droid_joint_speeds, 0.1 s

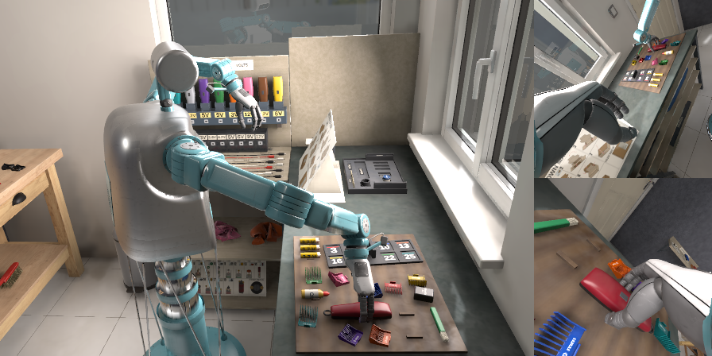R joints 88 62 -117 83 -115 85 -34, 414 -533 32, 0 0 -100, -41 -91 0, 57, tips 15 11 124, 21 83 125, 4 83 125. L joints 141 63 -112 132 108 -55 13, 372 160 353, 0 0 -100, -58 82 0, 30, tips 15 -25 125, 21 -69 125, 4 -69 125. Torso joints 326. Base. Camera -148 -1284 878, 34 84 -44, 92 -40 -5

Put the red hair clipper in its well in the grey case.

[0.00, 0.00, 0.00, 0.00, 0.00, 0.00, 0.00, 0.45, 0.000, 0.042, 0.000, 0.000, -0.032, 0.000, 0.000, -0.032, 0.000, 0.00, 0.00, 0.00, 0.00, 0.00, 0.00, 0.00, 0.69, 0.000, 0.000, 0.000, 0.000, 0.000, 0.000, 0.000, 0.000, 0.000, 0.000, 0.000, 0.000, 0.00]
